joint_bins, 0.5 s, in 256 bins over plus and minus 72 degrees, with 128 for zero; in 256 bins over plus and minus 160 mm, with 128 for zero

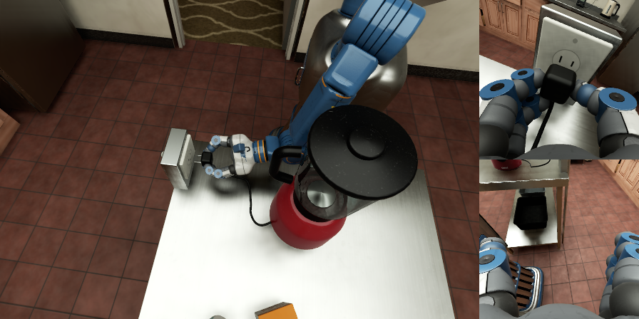R joints 13 31 4 111 49 59 -42, 444 -67 193, 0 89 -45, 100 -2 -4, 115, tips 0 -72 116, 15 70 117, -15 70 117. L joints 71 34 2 114 -57 -62 118, 375 608 107, 92 30 -24, 37 -87 34, 22, tips 0 22 114, 17 -23 117, -16 -22 116. Torso joints 315. Camera 232 902 725, 10 -45 -89, -97 -26 2

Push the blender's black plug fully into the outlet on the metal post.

128 128 128 128 128 128 128 255 128 128 128 128 128 128 128 128 128 127 130 129 125 127 129 129 17 128 128 128 128 128 128 128 128 128 128
